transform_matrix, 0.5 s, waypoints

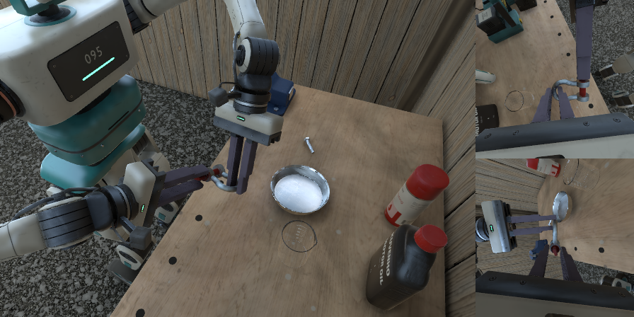R 446 -96 163, 28 84 -46, -21 -41 -88, 29. L 525 -73 152, 3 -44 -90, -97 20 -13, 16. Camera 677 -383 641, -28 59 -76, 91 42 -1
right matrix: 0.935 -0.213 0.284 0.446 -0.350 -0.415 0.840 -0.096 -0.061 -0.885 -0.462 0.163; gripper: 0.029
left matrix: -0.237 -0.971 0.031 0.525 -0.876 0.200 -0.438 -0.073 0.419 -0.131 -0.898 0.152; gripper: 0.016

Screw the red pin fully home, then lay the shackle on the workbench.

right matrix: 0.934 0.212 0.289 0.447 -0.139 -0.528 0.838 -0.097 0.330 -0.823 -0.463 0.163; gripper: 0.004
left matrix: -0.235 -0.972 0.028 0.525 -0.876 0.199 -0.439 -0.073 0.421 -0.127 -0.898 0.153; gripper: 0.000
